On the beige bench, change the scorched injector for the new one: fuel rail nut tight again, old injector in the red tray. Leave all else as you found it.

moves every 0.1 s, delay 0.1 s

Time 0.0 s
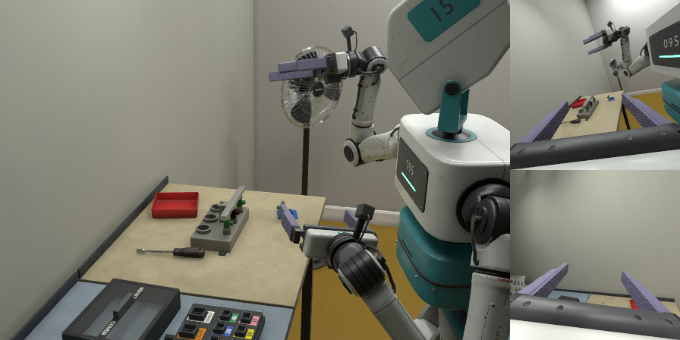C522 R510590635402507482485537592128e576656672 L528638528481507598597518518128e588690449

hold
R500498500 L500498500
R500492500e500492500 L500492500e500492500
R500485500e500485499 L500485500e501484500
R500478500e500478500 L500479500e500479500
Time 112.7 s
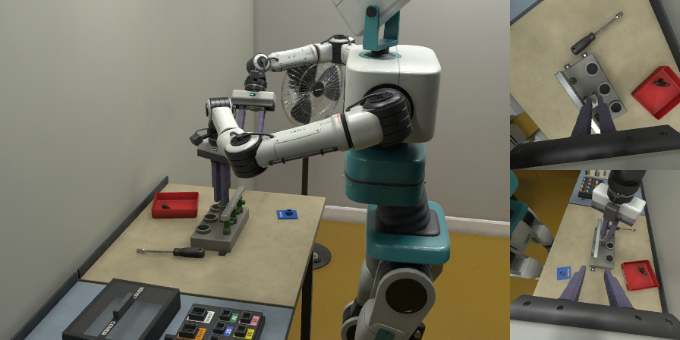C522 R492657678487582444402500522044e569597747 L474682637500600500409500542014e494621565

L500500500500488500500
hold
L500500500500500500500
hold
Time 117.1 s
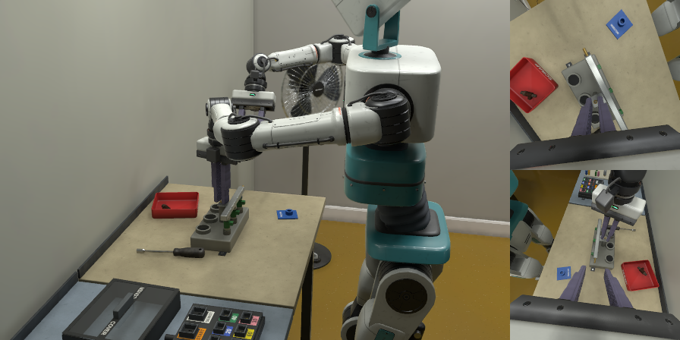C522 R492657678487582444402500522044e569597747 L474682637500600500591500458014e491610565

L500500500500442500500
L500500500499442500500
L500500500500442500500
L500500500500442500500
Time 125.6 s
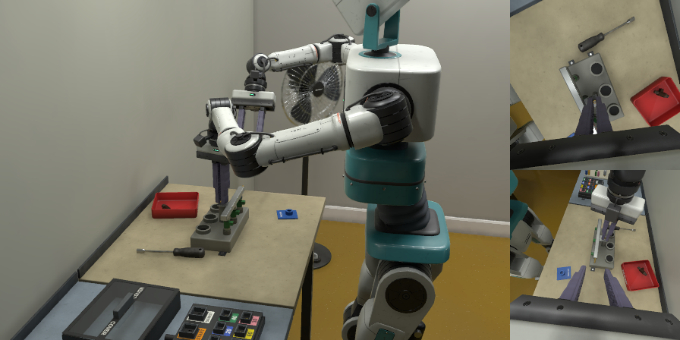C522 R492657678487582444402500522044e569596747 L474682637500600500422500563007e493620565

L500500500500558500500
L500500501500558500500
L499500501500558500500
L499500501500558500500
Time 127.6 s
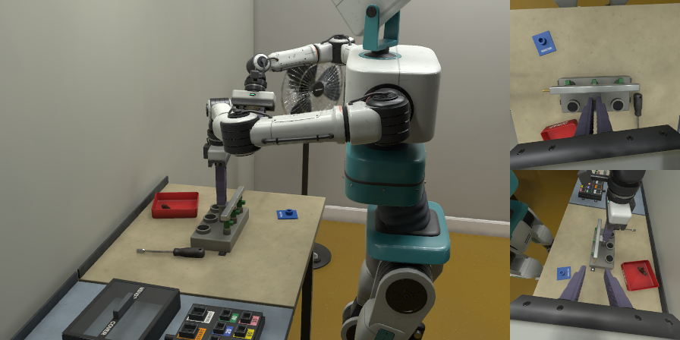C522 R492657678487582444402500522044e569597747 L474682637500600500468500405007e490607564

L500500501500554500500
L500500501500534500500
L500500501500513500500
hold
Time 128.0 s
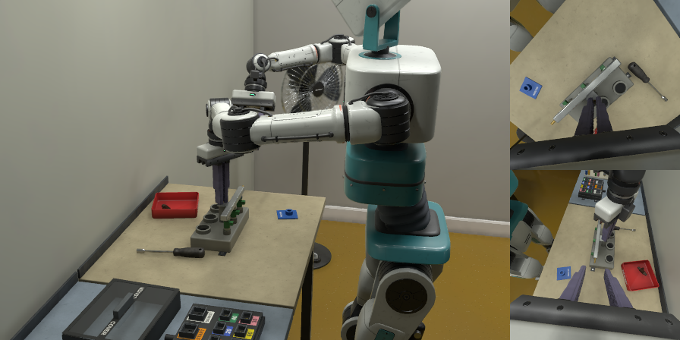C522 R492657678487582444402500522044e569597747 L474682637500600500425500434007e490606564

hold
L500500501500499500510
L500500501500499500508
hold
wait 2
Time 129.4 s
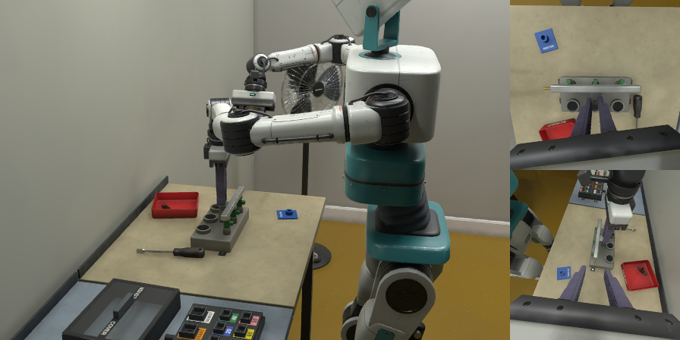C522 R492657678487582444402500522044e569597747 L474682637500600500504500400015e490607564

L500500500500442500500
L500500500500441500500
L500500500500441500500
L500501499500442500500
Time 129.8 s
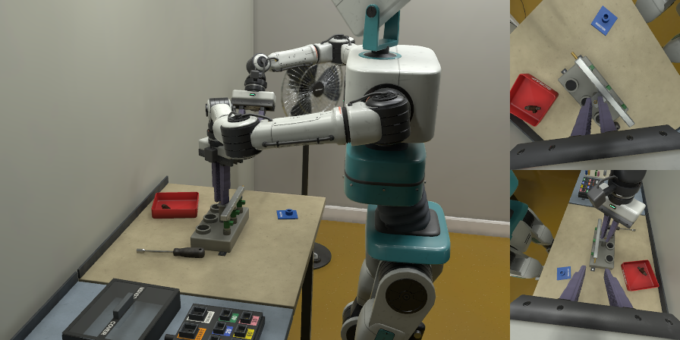C522 R492657678487582444402500522044e569597747 L474682638500600500580500439015e491609564

L500500500500442500500
L500500500500442500500
L500500500500442500500e502509499
L500500500500442500500
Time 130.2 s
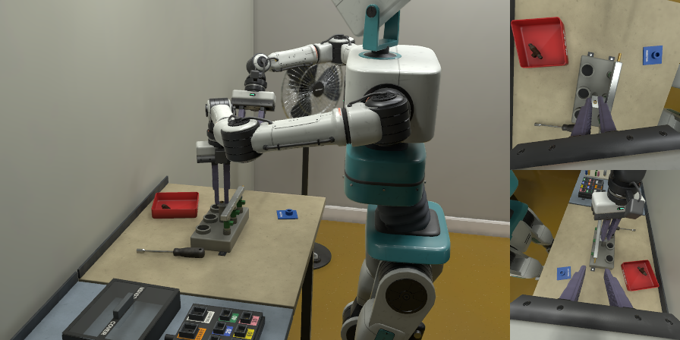C522 R492657678487582444402500522044e569597747 L474682637500600500595500532015e491612564

L500500500500442500500
L500500500499442500500
L500500500499442500500
L500500501500442500500
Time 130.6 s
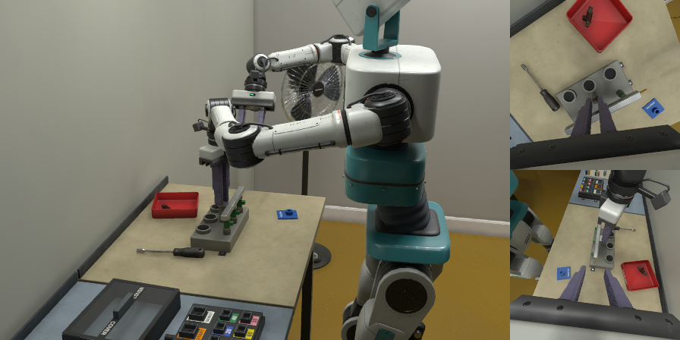C522 R492657678487582444402500522044e569597747 L474682637500600500546500589015e492614564

L500500500500442501500
L500500500500442500500
L500500500500442500500
L500500500500442500500
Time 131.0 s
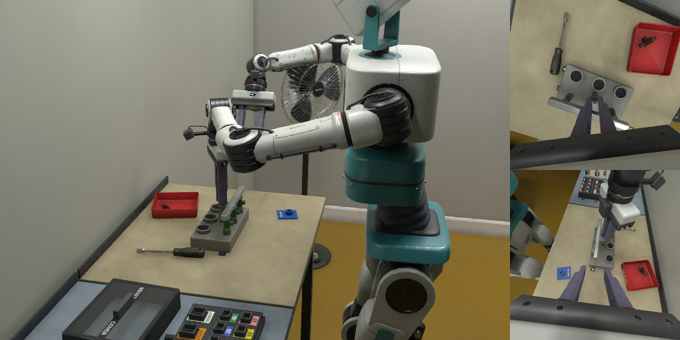C522 R492657678487582444402500522044e569597747 L474682637500600500462500592015e493617564

L500500500500442500500
L500500500500446500485
L500500500500466500500
hold
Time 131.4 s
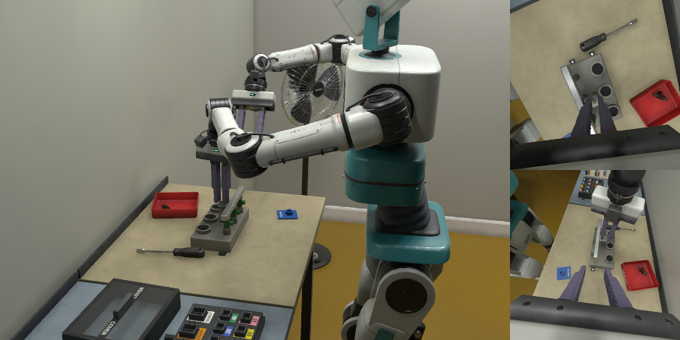C522 R492657678487582444402500522044e569597747 L474682637500600500406500534015e494621565

L501500500500498500500
hold
hold
hold
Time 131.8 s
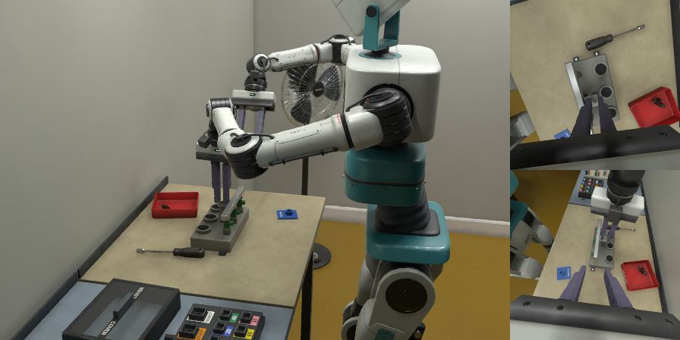C522 R492657678487582444402500522044e569597747 L474682637500600500405500532015e494621565

hold
L500501500500504500500
L500501500500524500500
L500501500499546500500
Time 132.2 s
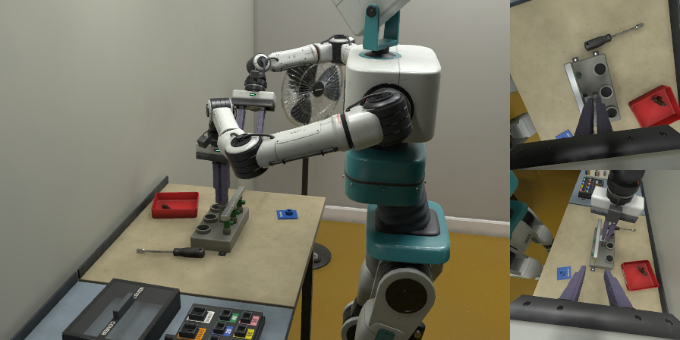C522 R492657678487582444402500522044e569596747 L474682637500600500411500546007e494620565

L499501500499556500500
L499501500500558500500
L499501500500558500500
L499501500500558500500
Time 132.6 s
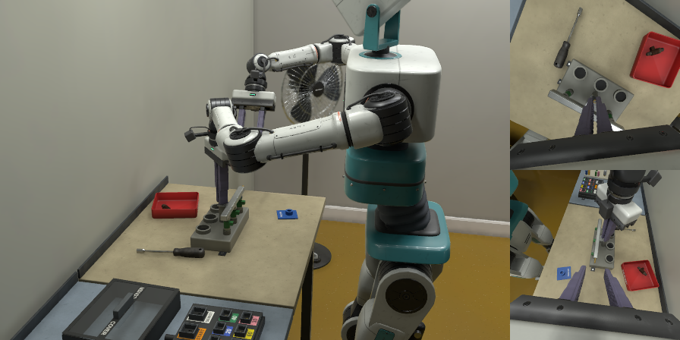C522 R492657678487582444402500522044e569597747 L474682637500600500476500597007e492616564

L499501501500558500500
L499501501500558500500
L499501501500558500500
L499501501500558500500
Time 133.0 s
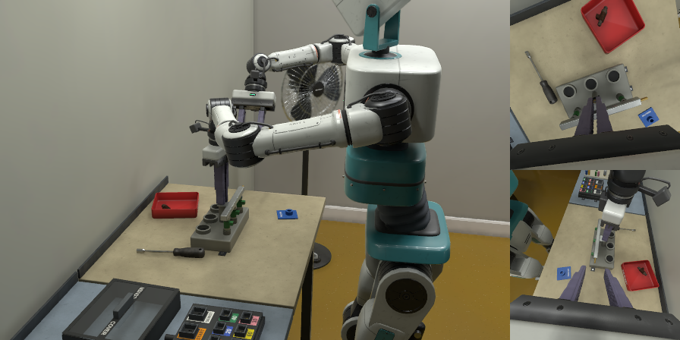C522 R492657678487582444402500522044e569597747 L474682637500600500559500581007e492613564

L499501501501558500500
L499501502501558500500
L499501502500559500500
L500501502500559500500
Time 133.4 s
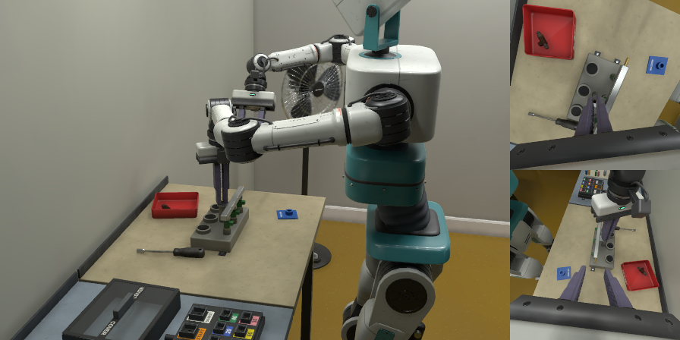C522 R492657678487582444402500522044e569597747 L474682637500600500600500506007e491611564

L500501502500558500500
L500501502500558500500
L500501502500558500500
L500501502500558500500
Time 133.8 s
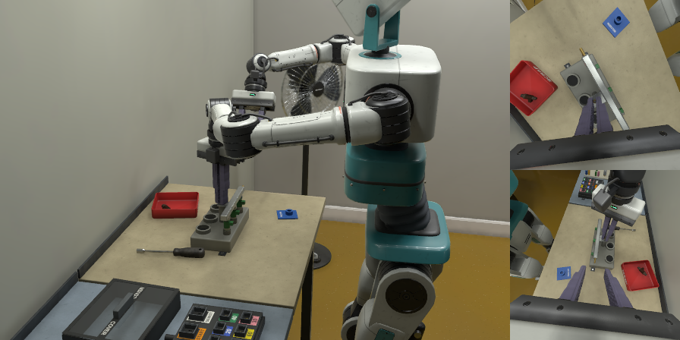C522 R492657678487582444402500522044e569597747 L474682637500600500569500428007e491609564

L500501501500558500500
L501501501500559500500
L501501501500559500500
L501501501500558500500
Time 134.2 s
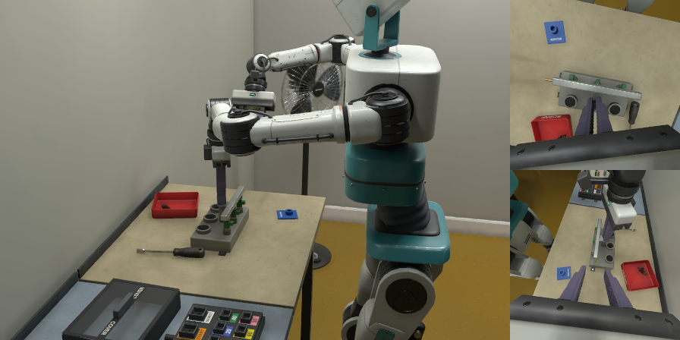C522 R492657678487582444402500522044e569597747 L474682637500600500500500400007e490607564

L501501501500558500500
L501501501500554500510
L501501500500534500508
L501501500500513500500
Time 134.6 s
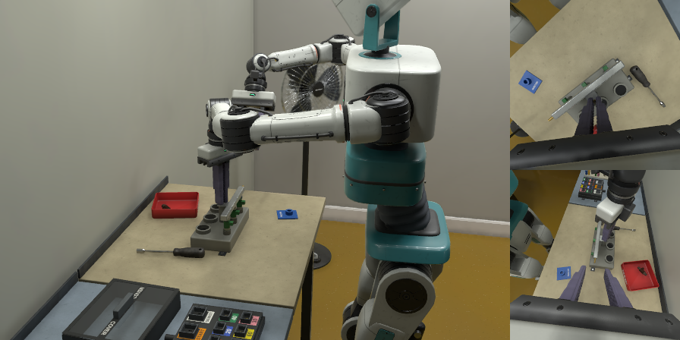C522 R492657678487582444402500522044e569597747 L474682637500600500428500431007e490606564

hold
hold
L499500500500499500500
L499499500500495500500
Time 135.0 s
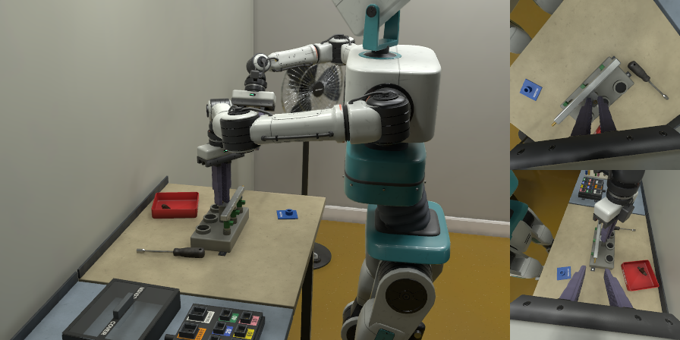C522 R492657678487582444402500522044e569597747 L474683637500600500424500435015e490606564

L500499500500475500500e501506499
L500500500500454500500
L500501500500444500500
L500500500500442500500
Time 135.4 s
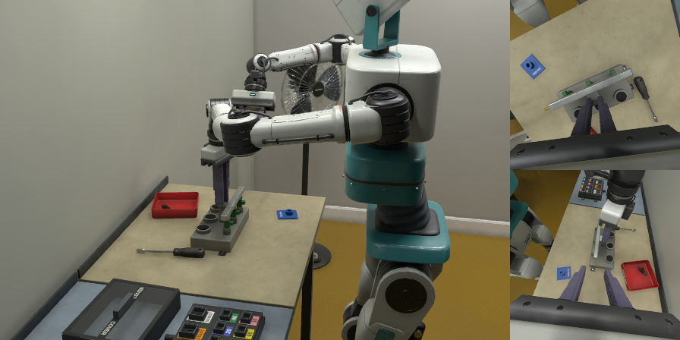C522 R492657678487582444402500522044e569596747 L474683637500600500472500404015e491608564

L500500500500442500500
L500500500500442500500
L500500500500442500500
L500500500500442500500
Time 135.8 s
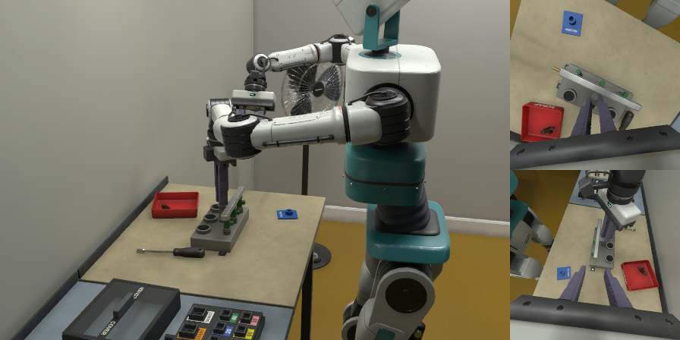C522 R492657678487582444402500522044e569596747 L474683637500600500556500417015e491610564

L500500500500442500500
L500500500500442500500
L500500501501442500500
L500500500500442500500
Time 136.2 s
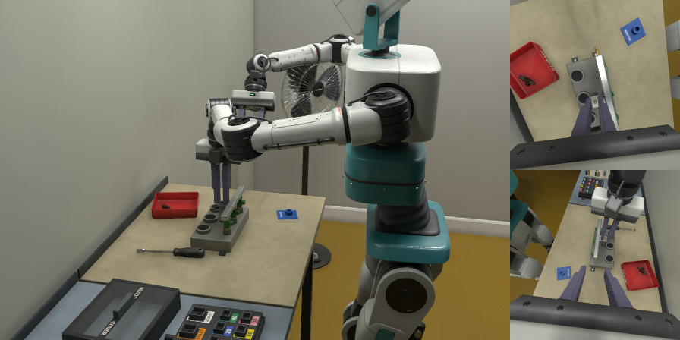C522 R492657678487582444402500522044e569596747 L474683638500600500599500489015e491611564

L500500499500442500500
L500500500500442500500
L500500500500442500500
L500500500500442500500
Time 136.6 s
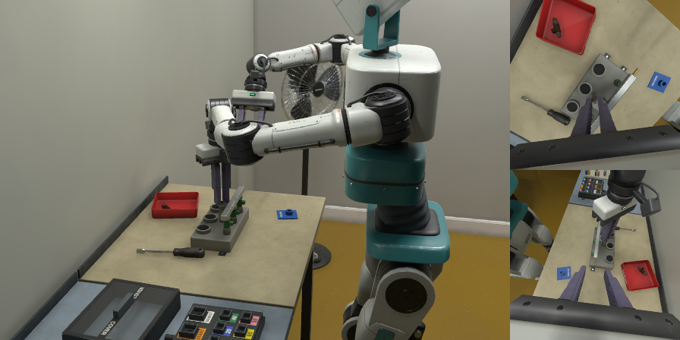C522 R492657678487582444402500522044e569596747 L474683637500600500572500569015e492614564

L500500500500442500500
L500500500500442500500
L500500501500442500500
L500500501500442500500
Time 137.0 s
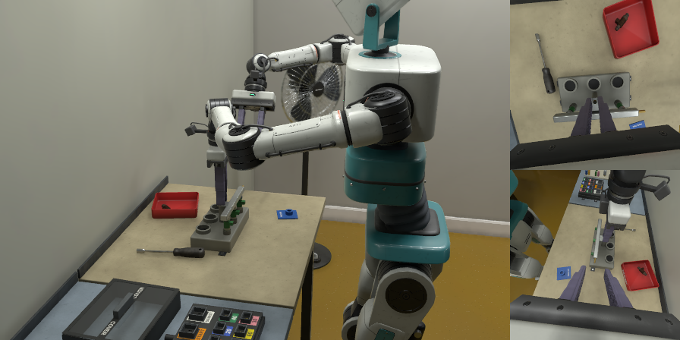C522 R492657678487582444402500522044e569596747 L474682637500600501494500600015e492616564

L500500500499441500500
L500500500499442500500
L500500500500442500500
L500500499500446500500
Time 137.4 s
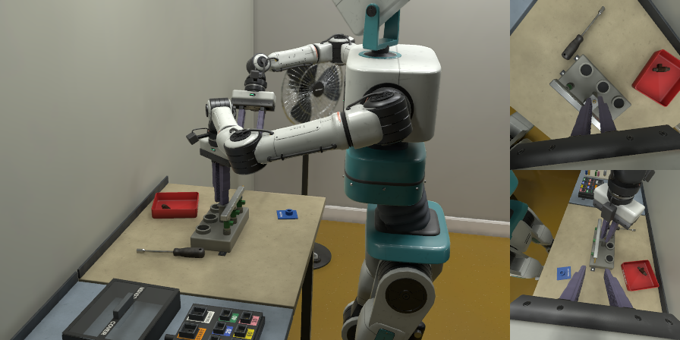C522 R492657678487582444402500522044e569596747 L474682638500600500426500568015e493618565

L500501499500466500500
L500500500500488500500
hold
hold
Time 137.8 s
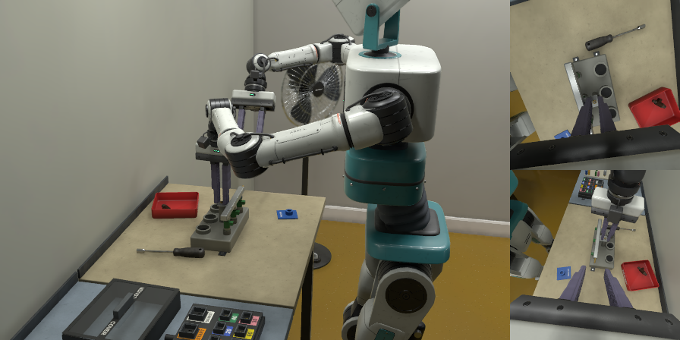C522 R492657678487582444402500522044e569596747 L474683637500600500405500532015e494620565

L500500500500500500485
hold
hold
hold
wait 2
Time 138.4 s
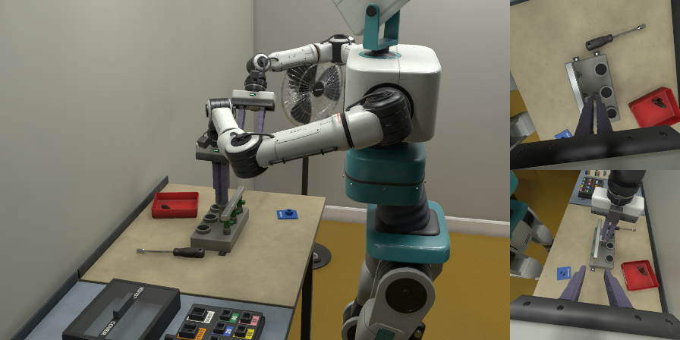C522 R492657678487582444402500522044e569596747 L474683637500600500405500532007e494620565

L500500500500504500500
L500500500500524500500
L500500500500546500500
L500500500500556500500
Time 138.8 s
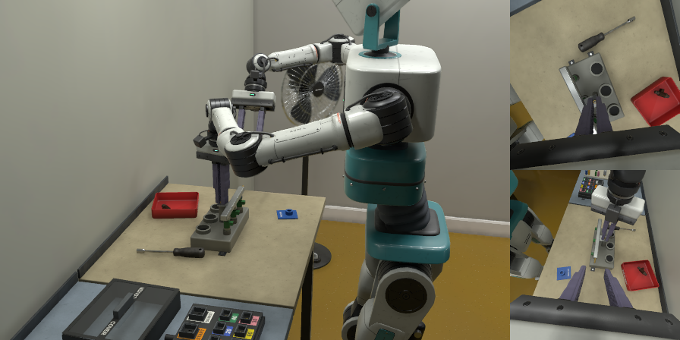C522 R492657678487582444402500522044e569596747 L474683637500600500416500554007e494620565

L499500500500558500500
L499500501500558500500
L499500501500558500500
L499500501500558500500
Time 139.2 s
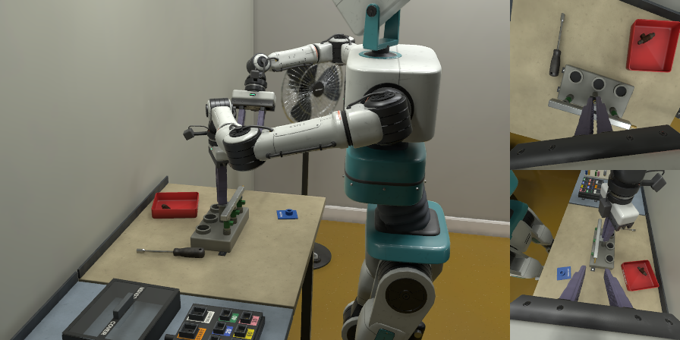C522 R492657678487582444402500522044e569596747 L474683637500600500487500599007e492616565

L499500501500558500500
L499500501501558500500
L499500501501558500500
L499500501500558500500
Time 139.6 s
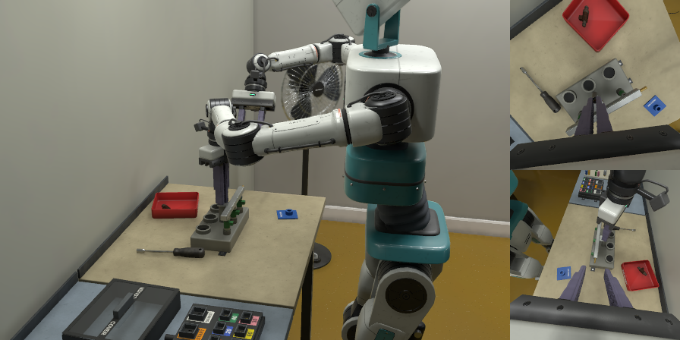C522 R492657678487582444402500522044e569596747 L474683637500600500575500566007e491613564

L499500501500558500500
L500500501501558500500
L500500501501558500500
L500500501501559500500
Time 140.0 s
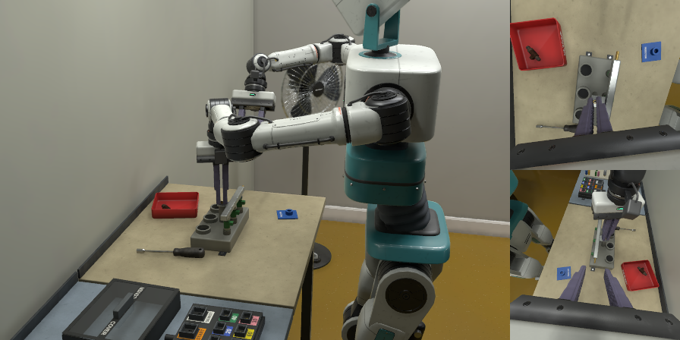C522 R492657678487582444402500522044e569596747 L474683637500600500599500485007e491610564

L500500501501559500500
L500500501500558500500
L500500501500558500500
L500500501500558500500
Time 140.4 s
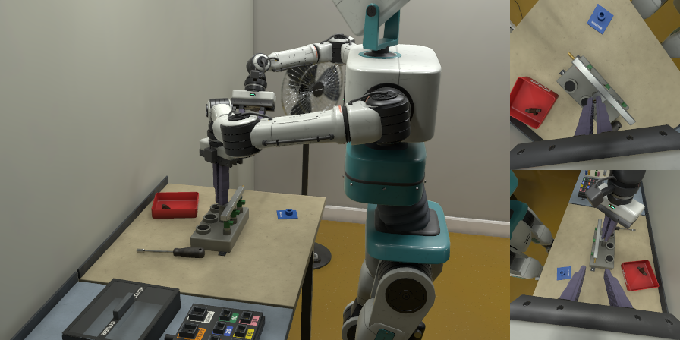C522 R492657678487582444402500522044e569596747 L474683637500600500552500414007e491608564

L500500501500558500500
L500500501500558500500
L500500501500558500500
L500500501500558500500
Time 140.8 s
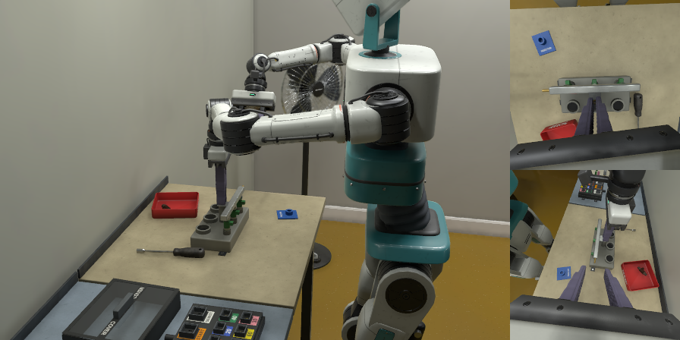C522 R492657678487582444402500522044e569596747 L474683637500600500468500405007e490607565

L500500501500554500510
L500500501500534500507
L500500500500513500500
hold
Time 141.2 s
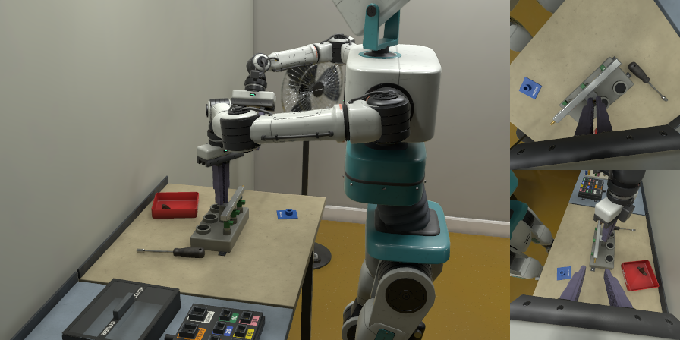C522 R492657678487582444402500522044e569596747 L474683638500600500424500434014e490606565

L500500500500496500500
L500500500500476500500e501507499
L500501500500455500500
L500501499500446500500
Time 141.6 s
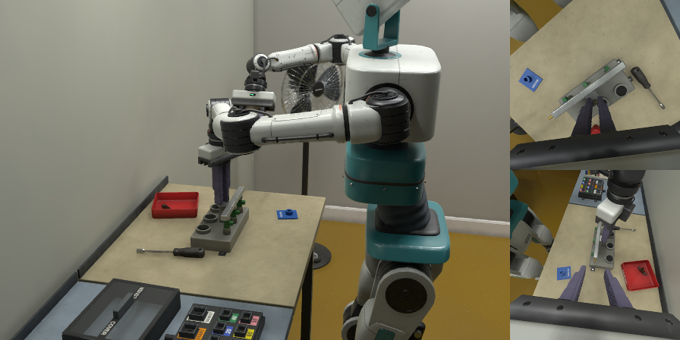C522 R492657678487582444402500522044e569596747 L474683638500600500451500413014e491608564

L500500499500445500500
L500500500500444499500
L500500500500444499500
L500500500500444500500
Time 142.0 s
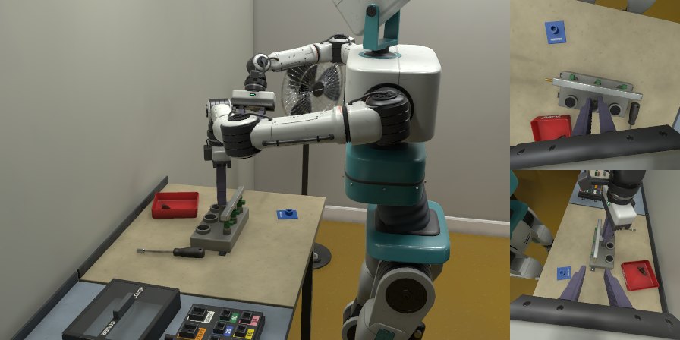C522 R492657678487582444402500522044e569596747 L474683637500600500532500405014e491609564

L500500500500444500500
L500500500500444500500
L500500500500444500500
L500500500500445500500
